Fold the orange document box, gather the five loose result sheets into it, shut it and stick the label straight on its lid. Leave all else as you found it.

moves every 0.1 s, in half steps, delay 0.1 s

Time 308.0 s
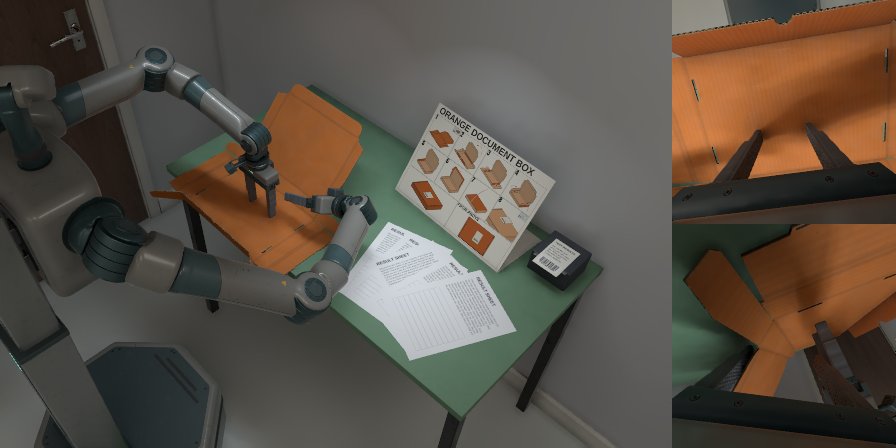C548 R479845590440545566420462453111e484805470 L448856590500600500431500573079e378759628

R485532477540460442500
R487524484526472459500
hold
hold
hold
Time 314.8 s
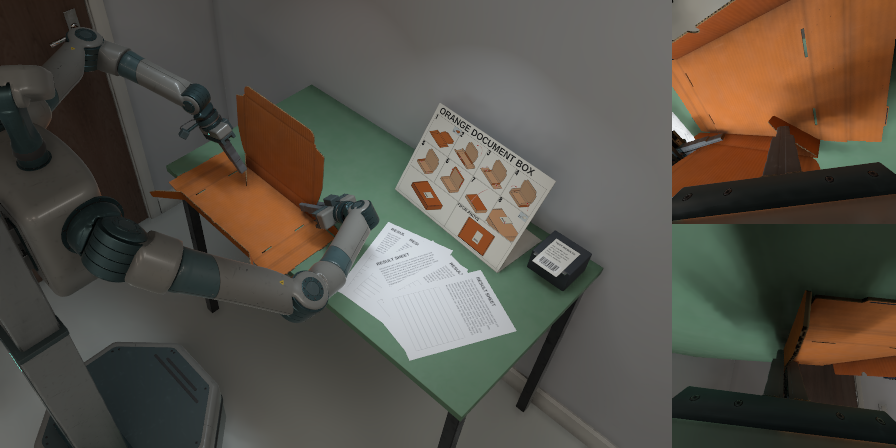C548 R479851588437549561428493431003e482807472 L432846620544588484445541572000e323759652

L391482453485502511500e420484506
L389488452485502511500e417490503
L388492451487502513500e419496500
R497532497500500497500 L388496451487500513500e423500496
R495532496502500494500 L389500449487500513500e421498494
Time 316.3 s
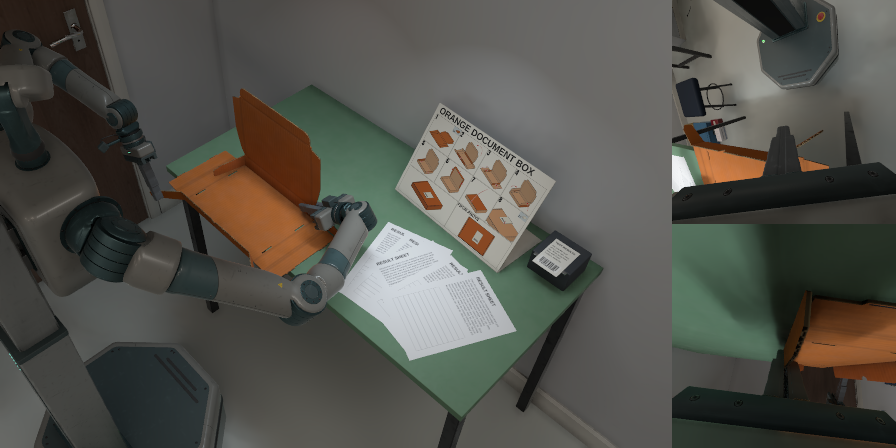C548 R479851588439549563428498431002e482808470 L372848591529589465437545563000e281760650

L538502595534500471500
L543496596536500470500
L562496575525500479500
L582498548e562502516
L602496509
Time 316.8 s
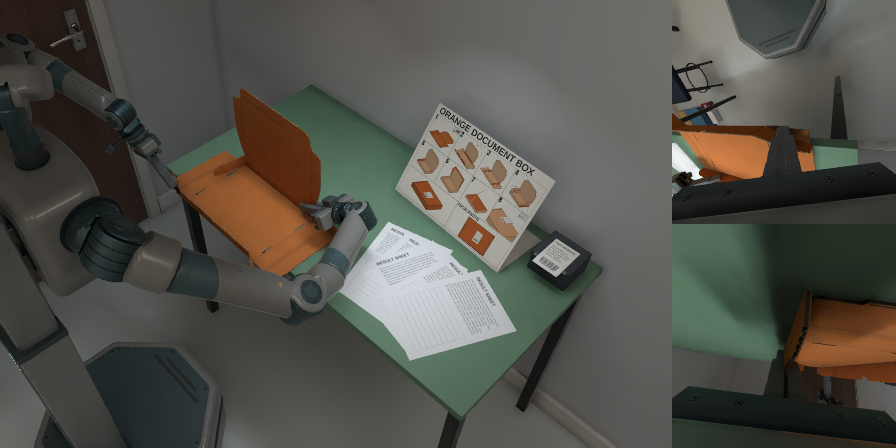C548 R479851588439549563428498431002e482808470 L381851610545588484446542573000e277762648

L603496479
L591496451
L570500438
L543500452
hold
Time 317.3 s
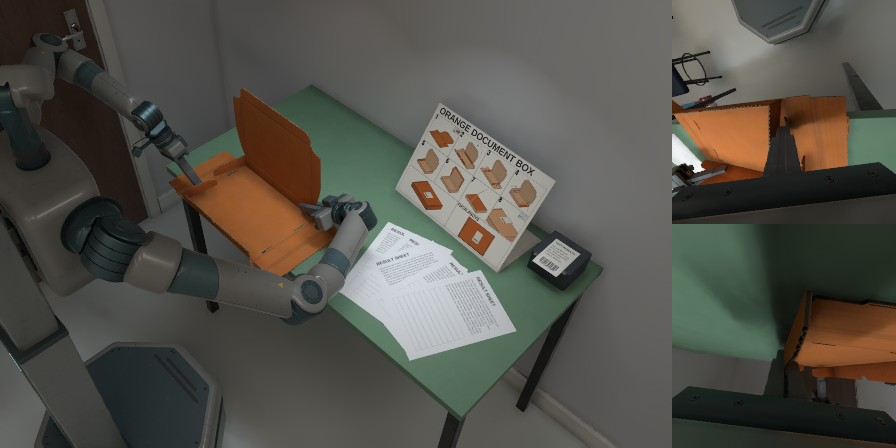C548 R479851588439549562428498431002e482808470 L400851607546588485446541574000e299765652

hold
hold
L467488517486500504536e460470501
L435476537472502508500
L413472555462502508500e380464488
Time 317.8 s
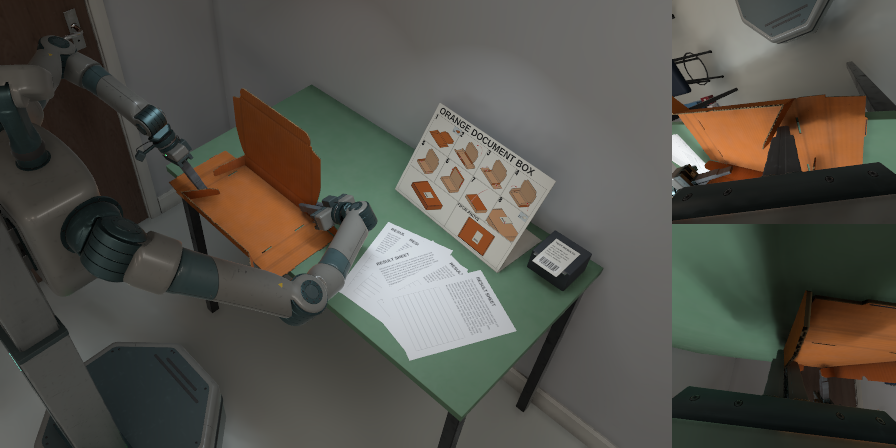C548 R479851588439549562428498431002e482808470 L402851603545588483446542573002e301765652

L409480559459502502500e370502475
R497532497 L413496563457502495500e375530466
L419512566459504487500
L432530560464504483500
L459548536477502486500
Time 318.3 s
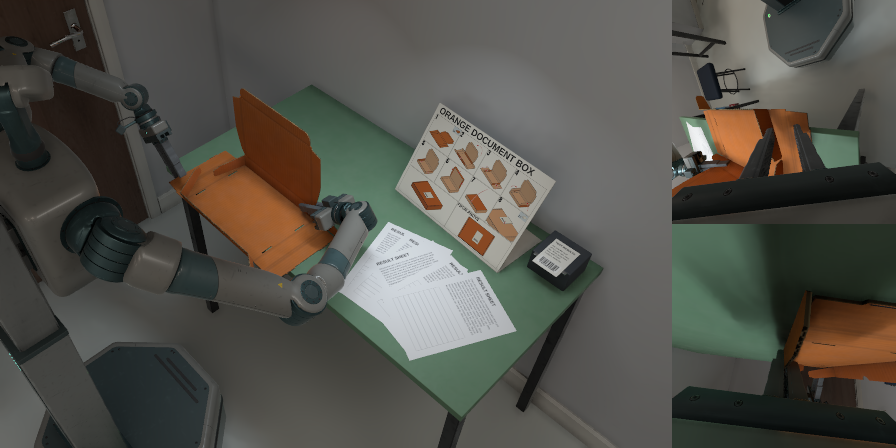C548 R479851588439549563428498431002e482808470 L382848617545578457447562558036e274764647

L492554506
L521540478
L533512467
L527480471
L518464481
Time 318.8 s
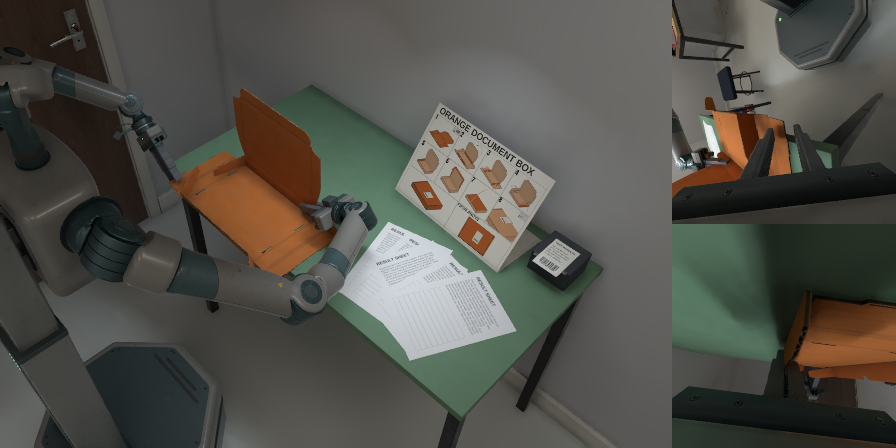C548 R479851588439549562428498431002e482808470 L380856618549571449452571551036e272771645

L509472489
L505486494
hold
hold
L505488497500500500464
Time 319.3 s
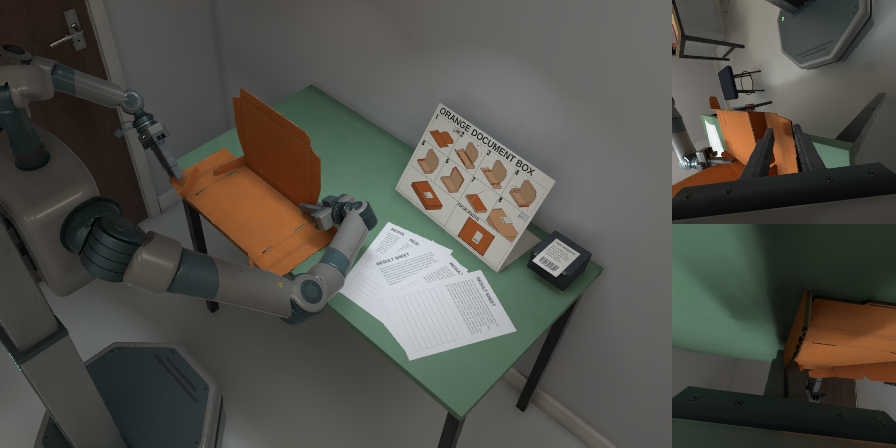C548 R479851588439549562428498431002e482808470 L382852616549571449451570552036e272769646

L508478494502500501500
L510478488516500516500e525470513
L507490488533502533500e558456525
R498532496498502499500 L510492485545502546500
L513494485553502552500
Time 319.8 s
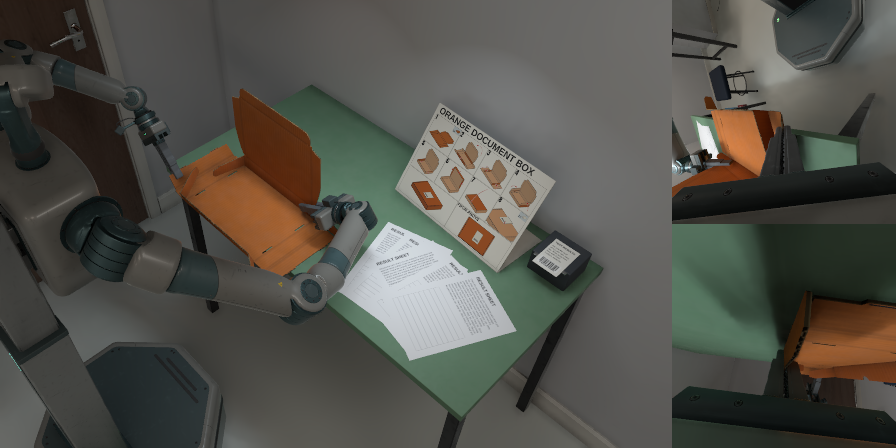C548 R479851588439549562428498431003e482808471 L383848615543579456446562557002e276764648

L514492486558502556500
L516488487559502557500e701452522
L516490487559502557500e718464504
L515494489559502554500e728480479
L513498487559502554500e728488458
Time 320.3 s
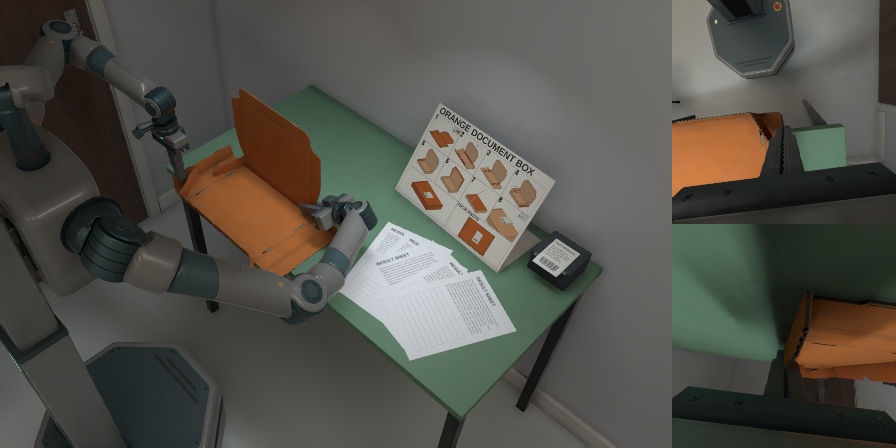C548 R479851588439549562428498431003e482808471 L386846612503600497431504572002e313754654

L514500486558502556500
L514498486559502557500
L514498486557502553500e702508395
Re493510499 L512500486551502548500e673506389
L509502489547502544500e653502383
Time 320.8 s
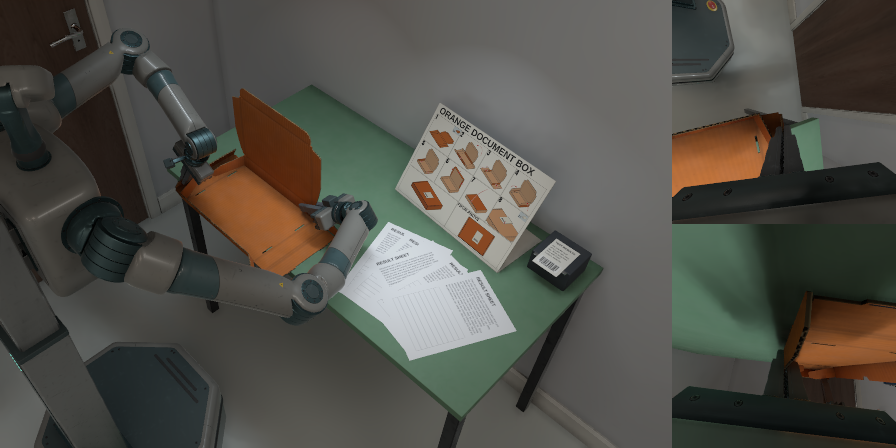C548 R479851588439549562428497431003e482808471 L388846610461582541443443559002e364754638

Re490508499 L511500491544502541500e631510380
Re490510499 L516484484523502522500e585478417
L523464475497502495500e523444475
L538460461481502482500e500438500
L547468450484502484500
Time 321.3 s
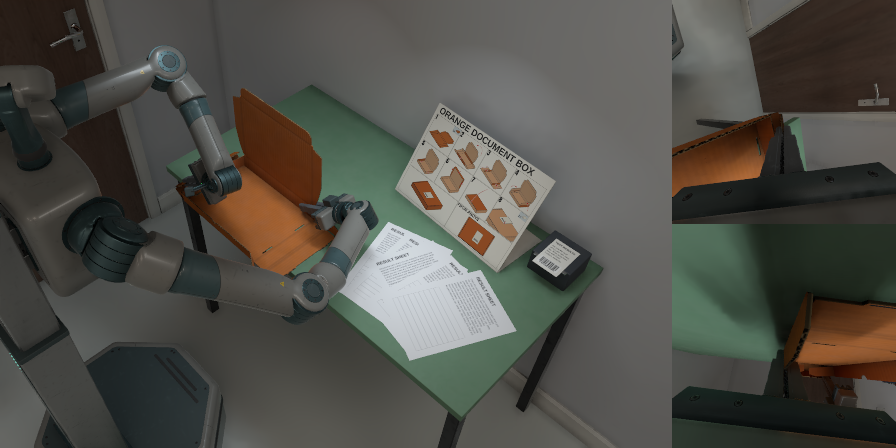C548 R479851588438549562428497430003e482807471 L391844607444559558459419543002e388750619

L541482456
L527496473
hold
hold
hold
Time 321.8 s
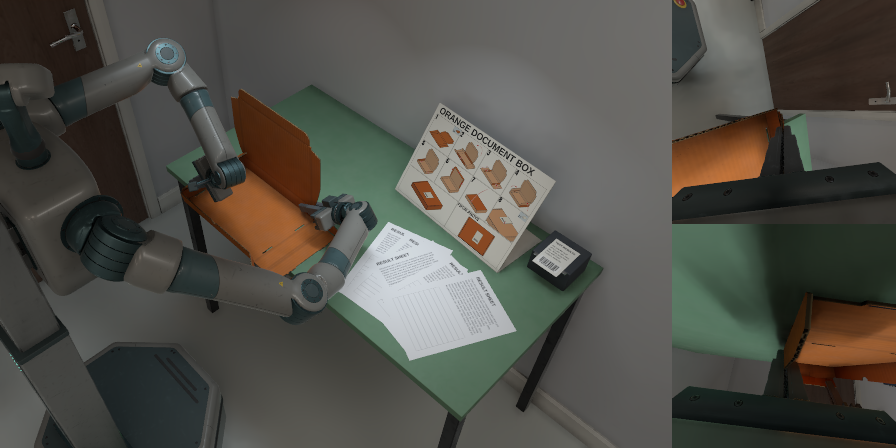C548 R479851588439549562428498430002e482807471 L398839600448566554455424547002e390746617

hold
L500500500500500500500
hold
hold
hold
L500500500
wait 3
L500500500500500500532
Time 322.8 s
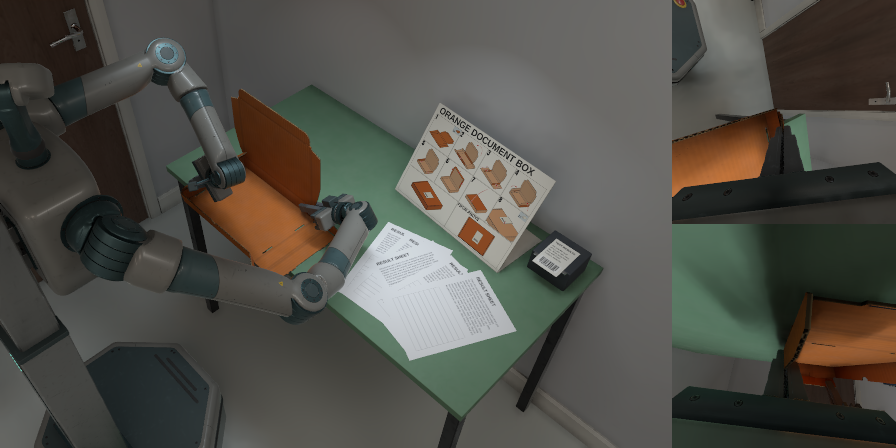C548 R479851588439549562428498430002e482807471 L397839600448566554455424547002e390746617

hold
hold
hold
L500498503495500496500
L503486513480502481500
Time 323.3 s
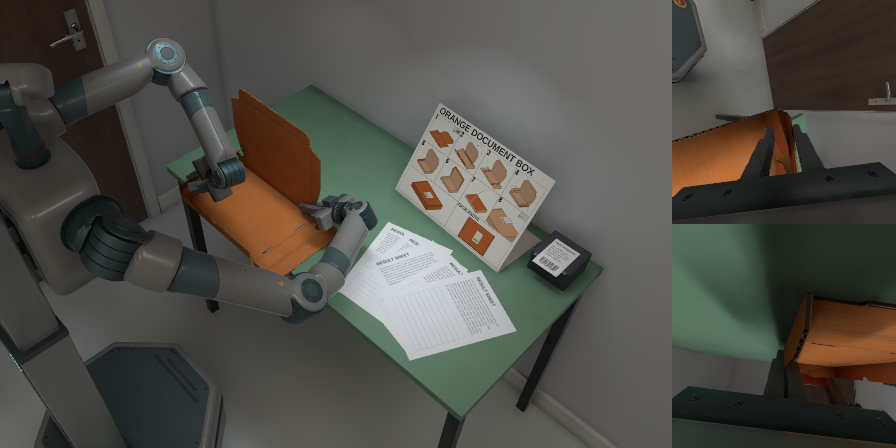C548 R479851588439549562428498430002e482807471 L397839600448566554454424547034e390746617

L505470522463502464500
L503456531450500453500
L500454534447500451500
L495466550449500452500
L491482568452500455500
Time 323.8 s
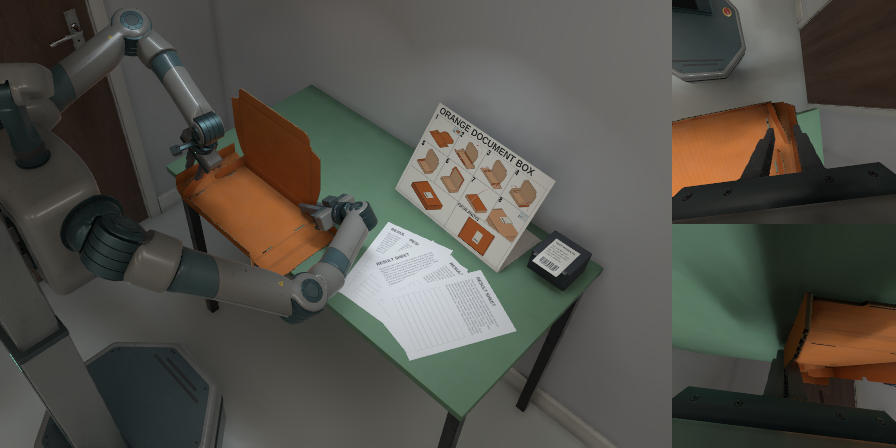C548 R479851588439549562428498431002e482807471 L398832605472591530437459566034e366735636

L485492581453500456500e279518581
L484496585453500456500
L486508582455500460500
L490526580458500463500
L493540577461500465500
